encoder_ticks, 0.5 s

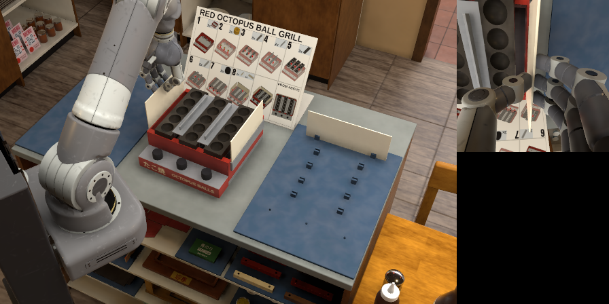R joints -21 40 29 98 -33 54 -75, 466 415 1039, -4 8 -100, -48 87 9, 0, tips 0 -12 175, 30 9 177, 0 8 178, -30 8 177. Torso joints 884. Base. Camera -112 -831 2146, 38 58 -72, 84 -55 -1
1804,2502,2382,3158,1672,2661,1189,0,0,-12,175,30,9,177,0,8,178,-30,8,177,884,0,0,2048

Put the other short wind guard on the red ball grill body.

1803,2508,2379,3159,1671,2653,1193,0,0,15,160,30,-5,171,0,-7,171,-30,-6,171,884,0,0,2048
